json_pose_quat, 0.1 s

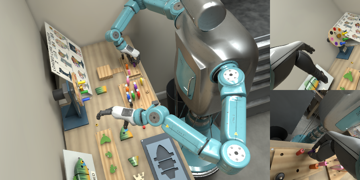R 312 -304 50, 0 0 -100, -79 61 0, 2, tips 15 33 124, 16 57 125, 7 43 71. L 535 186 264, 45 -25 -86, -74 43 -51, 96, tips 15 12 123, 21 -106 124, 4 -106 125. Base. Camera 550 783 1182, -13 -61 -78, -95 29 -8
{"right": {"position": [0.312, -0.304, 0.050], "rotation": [0.001, -0.440, 0.898, 0.001], "gripper": 0.002, "thumb": [0.015, 0.033, 0.124], "index": [0.016, 0.057, 0.125], "middle": [0.007, 0.043, 0.071]}, "left": {"position": [0.535, 0.186, 0.264], "rotation": [0.139, -0.480, 0.836, -0.228], "gripper": 0.096, "thumb": [0.015, 0.012, 0.123], "index": [0.021, -0.106, 0.124], "middle": [0.004, -0.106, 0.125]}, "base": [0.000, 0.000, 0.000]}

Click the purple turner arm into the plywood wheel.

{"right": {"position": [0.313, -0.305, 0.066], "gripper": 0.000, "thumb": [0.017, 0.046, 0.120], "index": [0.018, 0.045, 0.120], "middle": [0.007, 0.043, 0.068]}}
